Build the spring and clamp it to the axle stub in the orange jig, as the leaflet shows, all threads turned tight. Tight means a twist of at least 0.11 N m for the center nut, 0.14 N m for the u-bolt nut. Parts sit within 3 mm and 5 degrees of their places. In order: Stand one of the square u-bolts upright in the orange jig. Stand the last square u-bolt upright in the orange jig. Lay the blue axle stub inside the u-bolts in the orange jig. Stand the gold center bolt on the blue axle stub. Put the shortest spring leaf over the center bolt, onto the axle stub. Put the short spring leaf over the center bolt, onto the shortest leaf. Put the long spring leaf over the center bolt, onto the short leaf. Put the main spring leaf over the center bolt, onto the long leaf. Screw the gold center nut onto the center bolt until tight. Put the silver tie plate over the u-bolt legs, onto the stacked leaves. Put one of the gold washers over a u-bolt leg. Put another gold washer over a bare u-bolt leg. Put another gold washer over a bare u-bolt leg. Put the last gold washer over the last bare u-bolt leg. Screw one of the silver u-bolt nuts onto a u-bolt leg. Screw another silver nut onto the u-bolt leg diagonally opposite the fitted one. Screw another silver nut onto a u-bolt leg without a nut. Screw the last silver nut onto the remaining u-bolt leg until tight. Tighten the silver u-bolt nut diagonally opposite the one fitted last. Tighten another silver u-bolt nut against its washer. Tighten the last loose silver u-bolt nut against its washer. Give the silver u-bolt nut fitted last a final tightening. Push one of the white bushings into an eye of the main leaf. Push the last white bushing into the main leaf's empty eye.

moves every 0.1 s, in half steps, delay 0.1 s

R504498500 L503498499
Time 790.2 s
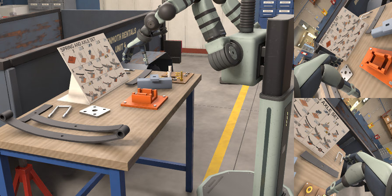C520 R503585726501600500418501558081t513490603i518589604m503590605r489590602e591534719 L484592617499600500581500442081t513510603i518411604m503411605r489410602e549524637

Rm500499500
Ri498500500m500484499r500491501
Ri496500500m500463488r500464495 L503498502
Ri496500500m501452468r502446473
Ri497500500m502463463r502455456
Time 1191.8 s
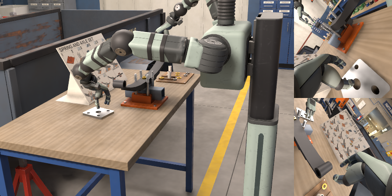C520 R514594708500600499400500509016t513519605i513559605m506536562r492534555e564503662 L444638616500600502443501418043t512488604i519433606m505433605r492466556e477560554

L500524496505500496500
L499524497
L503520499501500498500
L503512499
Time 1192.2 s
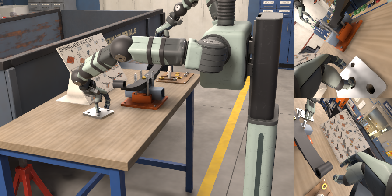C520 R514594708500600499400500509016t513519605i513559605m506536562r492534555e564504662 L443643616502600504443505418043t512488604i519433606m505433605r492466556e476565554

hold
hold
hold
Lt500498500i500502500m500501500
Lt500495500i500505500m500505500
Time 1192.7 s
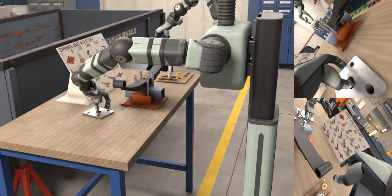C520 R515594708500600499400500509016t513519605i513559605m506536562r492534555e564504662 L443644616502600505443505418043t512489604i519433606m505433605r492466556e476566554

hold
Lt500495500i500506500m500504500
Lt500495500i500506500m500504500
Li500501500m500504500
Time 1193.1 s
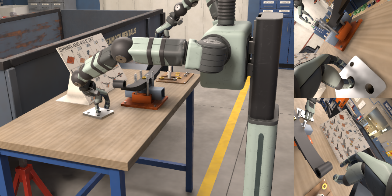C520 R514594708500600499400500509016t513519605i513559605m506536562r492534555e564504662 L443644616502600504444505418037t512487604i520437606m505437605r492466556e476566554

Lt500495500m500499500
Lt500495500
Lt500495500
Lt500494500
hold
Lt500494499
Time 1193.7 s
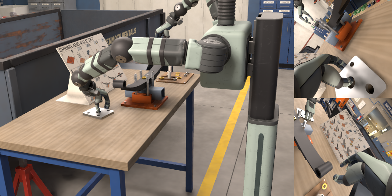C520 R515594708500600499400500509016t513519605i513559605m506536562r492534555e564504662 L443644616502600504443505418033t512482605i520438606m505437605r492466556e476566554

L504504498t500494499
hold
Lt501493499i500505499m500503500
Lt502481494i499512497m500509497r500500498
Lt504469488i499518495m500515495
Lt504467485i498519494m500515494r500500497
Lt504467486
Lm499515495r500500498
Lr500500498
Lr500500498
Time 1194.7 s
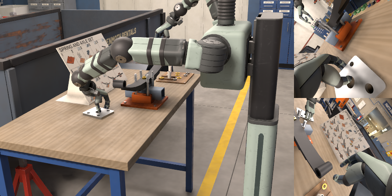C520 R515594708500600499400500509016t513519605i513559605m506536562r492534555e564504662 L443644616502600504444505418026t512478604i520439605m505439605r492466552e476566554

hold
Lr500500498
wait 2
L504500498r500499498
hold
L503498499
L503496499
L503492499r500499499
L504490498
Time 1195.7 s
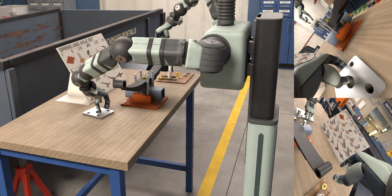C520 R514594708500600499400500509016t513519605i513559605m506536562r492534555e564504662 L443644616502600504443505418026t512478604i519439605m504439605r492465548e476566554

L502488497
L501486498
L501482498
L503480499
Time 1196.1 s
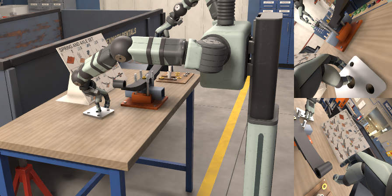C520 R514594708500600499400501509016t513519605i513559605m506536562r492534555e564503662 L443643616503600505443505418026t512478604i519439605m504439605r492464547e476565553

L503478499
L504482498t503474487i499515496m500513495
L502484497t502489495i499510498m500506499
L502488497t498518508i501493503m501493505r500502509
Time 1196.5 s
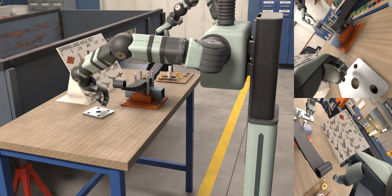C520 R515594708500600499400500509016t513519605i513559605m506536562r492534555e564503662 L443639616502600505443505418000t514455596i519451602m504453600r492464547e476562553

L501492498t498515508i501496502m501495505
Lt499510507i501500502m501498504
Lt500501502
Lt500496500i500505500m500505500
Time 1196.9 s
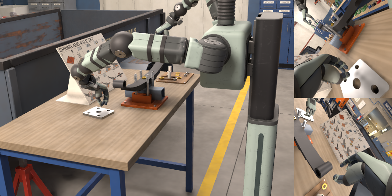C520 R514594708500600499400500509016t513519605i513559605m506536562r492534555e564504662 L443637616503600505443505418007t512468604i520447605m505449605r492466555e476561552

Lt500496500i500506500m500505500
Rt500498500i500504501m500500503 Li500506500m500505500
Rt500489502i500513502m499503517 Lt500498500i500506500m500505500
Rt500479501i503522501m498520536 Lt501490497i499506498m500505498r500500499
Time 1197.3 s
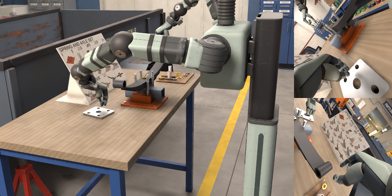C520 R514594708500600499400500509016t513519605i513559605m506536562r492534555e564503662 L443637616502600505443505418000t513465605i520453606m505454605r492466556e476561552

Rt500474499i506522499m499544539 Lt503477489i497512494m499511494r500500497
Rt500480497i506518497m500545527 Lt503473486i496513493m498513492
Ri505510497m502534510 Lt504471482i496515492m498514491
Rm501519500 Lt505471481i496515492m497514491r500500498
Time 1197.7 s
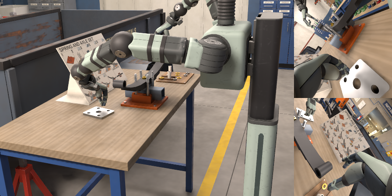C520 R514594708500600499400500509070t513495605i518584606m504571605r492534555e564503662 L443637616502600505443505418000t513460603i520457605m506457605r492466553e476561553

Rm501509499 Lr500500498
R500498496 Lt505474482i497514493m498512492r500500498
R493502486500496500500i500503499e480506494 L502498497t502488493i500502500m498501499r500500499
R478506472500490500500e461510487 L503498495t499523503i504475504m499474505r500500502
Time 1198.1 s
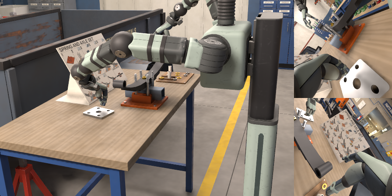C520 R514594708500600499400500509081t513490603i520586605m505589605r492534555e564503662 L443637616502600505443505418000t513458602i519458605m505458604r492466551e476561553

R459514452500484500500e454512482 L503498492501500503500t499549501i504458500m501458504r500500504
R445518434500480500500 L503498492i504460498m500456502r500500504
R435522420500476500500 L505496492t500538497i499473495m500472498r500500503
R428524413500472500500 L505496492502500501500t501519497m499487497
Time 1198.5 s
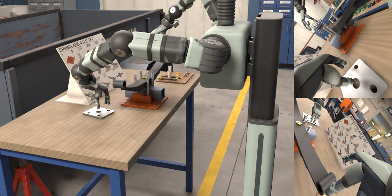C520 R508597701501600499400501500081t513490603i520588605m505589605r492534555e556505658 L444637615501600505443505418043t512484606i523428608m505429609r492466554e476560551

R426526412499470502500 L506496490501500503500t501509498
R426526412501470503500 L506496490501500503500m500498499
R427526410502470501500 L506496490501500503500m501500499
R425524409500470500500 L506498490502500504500t500499500i499500500
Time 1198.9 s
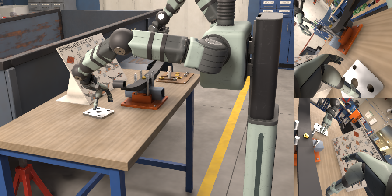C520 R491603681500600499403500477081t513490603i520588605m505589605r492534555e546509652 L444637614500600505443504418081t512513602i521411604m504409606r492466556e476557549

R425522409499470502500 L508496488502500504500t500498501m501501499
R426524412499472502500 L509496487502500504500
R428526413499472502500 L509496487500500504500
R428526413499472502500e456542495 L506496487500498504500
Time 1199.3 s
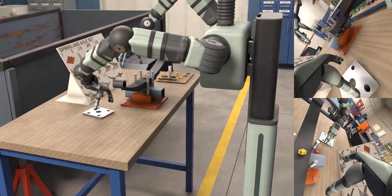C520 R476607664500600500409500459081t513490603i520588605m505589605r492534555e537515647 L445636612498600507443504418081t512511603i520410604m505410605r492466556e477555546

R426526415499472502500e455546500 L506498487502500504500
R426526415500472500500e453554499 L508498488502500504500
R428528413500472500500e455560507 L506498490
R428526413499472502500e454570509 L506498490501500503500
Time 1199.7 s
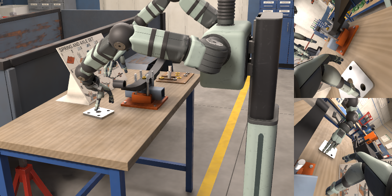C520 R458614643501600499421500439081t513490603i520588605m505589605r492534555e527525645 L446636609494600508443503418081t512510603i520411604m505410605r492466556e477552544

R426524415499472502500 L508498491501500503500
R428528416499472502500 L507498493500500504500
R434540425501474503500 L505500492501500503500
R447556438501478503500 L505502492501500503500
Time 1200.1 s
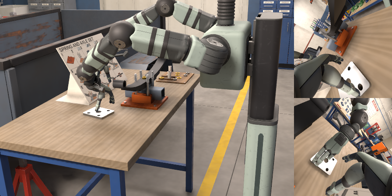C520 R442620625501600498435499424081t513490603i520588605m505589605r492534555e517541645 L447636607492599508443502418081t512510603i520411604m505410605r492466556e477550542

R467568462499488502500 L506502494501500503500
R486570484499494502500e487596506 L505500496
R498556496 L507500497
R503538499 L506502499
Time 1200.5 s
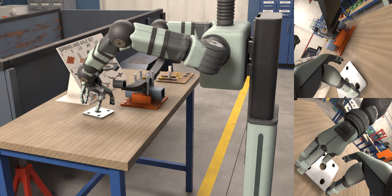C520 R434632616501600498443499418081t513490603i520588605m505589605r492534555e512565645 L447637605490599508443501418081t512510603i520411604m505410605r492466556e478549540

R504518500 L503502499
L503502499
L503502499501500503500
hold
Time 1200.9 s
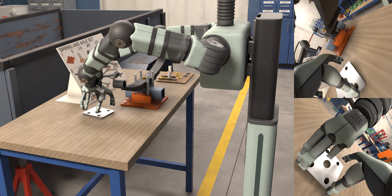C520 R433640615501600498444499417081t513490603i520588605m505589605r492534555e511570645 L448638605490599508443501418081t512510603i520411604m505410605r492466556e478550540

L502498501500500500500
hold
hold
hold
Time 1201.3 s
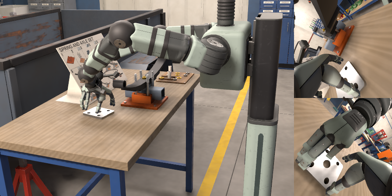C520 R433640616501600498444499417081t513490603i520588605m505589605r492534555e511570645 L448638605490599509443501418081t512510603i520411604m505410605r492466556e478550540

hold
hold
hold
R508498503 L505500503
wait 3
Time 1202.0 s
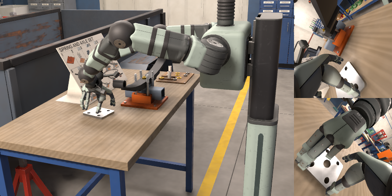C520 R433640616500600498444499417081t513490603i520588605m505589605r492534555e511569645 L448638605490599509443501418081t512510603i520411604m505410605r492466556e477550540

Rt500496499i499508497m498508499
hold
Ri499508497m498507499
Rt500498499
hold
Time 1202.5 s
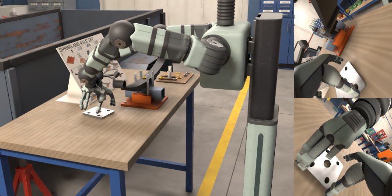C520 R434640616501600498444499417081t513486602i519594602m504597604r492534555e511569645 L448638605490599509443501418081t512510603i520411604m505410605r492466556e477550540

hold
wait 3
Lt500504499i498494498m498492499
hold
Li499494498m498493499
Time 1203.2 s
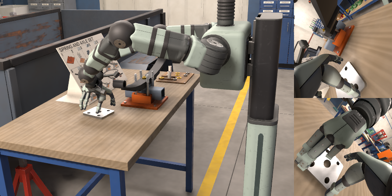C520 R434640616501600498444499417081t513485601i519597601m503598604r492534555e511569645 L448638605490599509443501418081t512512603i519408603m504407605r492466556e478550540

Lt500502499
hold
hold
hold
hold
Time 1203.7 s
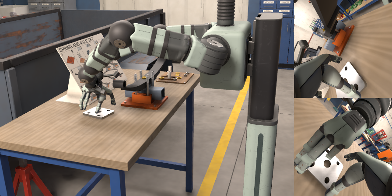C520 R434640616501600498444499417081t513485601i519597601m503598604r492534555e511569645 L448638605490599509443501418081t512515601i519405602m503402604r492466556e478550540

hold
R504508500 L502508501
R504520500499502502500 L502520501
R504526500 L502526501
R504524500 L502524501
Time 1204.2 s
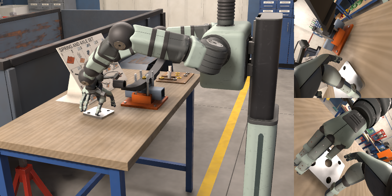C520 R433643616500600498443498418081t513485601i519597601m503598604r492534555e511571645 L448641605490599509443501418081t512515602i519405602m503402604r492466556e477551541

R506518499 L503520499
R506512499 L503514499
hold
R506500502
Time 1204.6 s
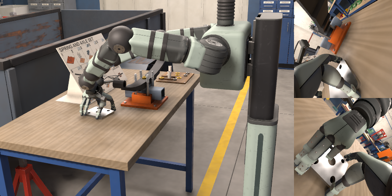C520 R433647616500600498443498418081t513485601i519597601m503598604r492534555e512575645 L448645605490599509443501418081t512515602i519405602m503402604r492466556e476554542

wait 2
Rt500507502i501488504m502490501 Lt500493503i501507503m502510501
Rt500510503i501484504m502487501 Lt500490503i501510504m502513501
Rt500510503
Rt500504502i500494502m501499500 Lt500497501i500502500m501502500
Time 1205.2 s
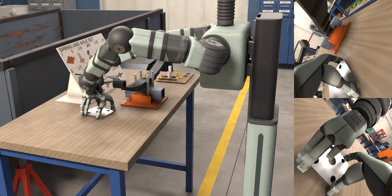C520 R433647616500600498443498418081t513487602i519591603m504593605r492534555e512575645 L448645605490599509443501418081t512513602i519408603m504407605r492466556e476555542

Rt500518505i500490503m500495501r500500499 L503500499t501483504i500507502m500506501r500500499
Rt500532505i500483504m500487502r500500497 Lt502469505i499514504m500513501r500500497
Rt500543503i499476504m500480501 Lt502457504i499520505m500519501
Rt500541502 Lt502458503
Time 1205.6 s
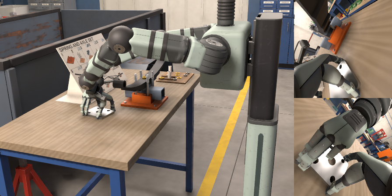C520 R433647616500600498443498418081t513490603i520589604m505589605r492534554e512575645 L448645605490599509443501418081t512511602i520411604m505412605r492466555e476554542

Ri499475503r500500498 Lt502458502i499520504m500519500r500500498
Rr500500498 Lr500500498
Rr500500498 Lm499520500r500500498
hold
Rr500500498 Lr500500498
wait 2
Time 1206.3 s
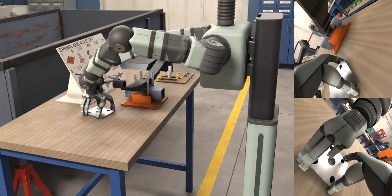C520 R433646616500600498443499418081t513490604i520588604m505588606r492534549e512575645 L448644605490599508443501418081t512509604i520411604m505412605r492466550e476554542

Rt501541502r500501498 Lr500499498
L503500499
R504498500 L503498499
R504496500
Rr500501499 L502496501r500499499
R506494499 L503494499
hold
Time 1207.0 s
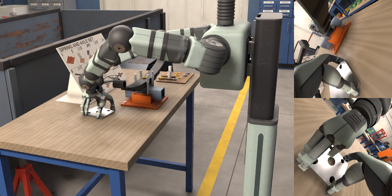C520 R433646616500600498443499418081t513490604i520588604m505588606r492535547e512575645 L448644605490599508443501418081t512509604i519411604m505412605r492465547e476554542

R506494502 L502494501502498501500
R506492502
L502492501
hold
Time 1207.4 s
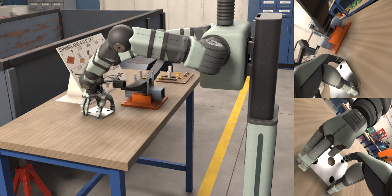C520 R433646616501600499443499418081t513491604i520588604m505588606r492536547e511574645 L448644605489599508444500417081t512508604i520411604m505411605r492464547e477553542

hold
Lt502463501
Rt504540502i499478503m499483500 Lt501476499m501505500
Rt503537501i499481501m500485499 Lt501486499i500503500m501497500
